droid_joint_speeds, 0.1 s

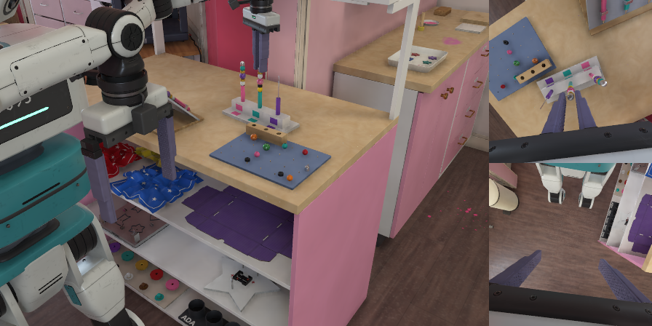R joints 113 7 -87 93 -67 94 -93, 371 37 235, 0 0 -100, 0 100 0, 128. L joints 62 112 -61 61 -83 98 -163, 150 767 181, 0 0 -100, -90 43 0, 21. Torso joints 378. Base. Camera 853 -380 665, -47 71 -52, 84 55 -1

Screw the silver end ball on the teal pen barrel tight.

[0.02, 0.00, 0.01, -0.02, 0.01, 0.02, -0.01, 0.00, 0.03, -0.01, 0.03, -0.02, -0.04, 0.05, 1.97, 0.78, -0.010, 0.000, 0.000, 0.00]
